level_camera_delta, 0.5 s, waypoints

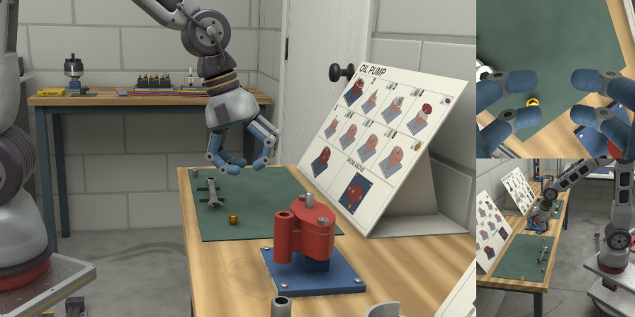R 29 253 858, 34 94 -2, 89 -32 -33, 26, tips 19 -21 130, 18 21 130, -18 21 131, -18 -21 131. Camera 343, 0 26 96, 100 -2 0

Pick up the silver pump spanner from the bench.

R423536637494451539499t500500500i500500500m500501500r500500500
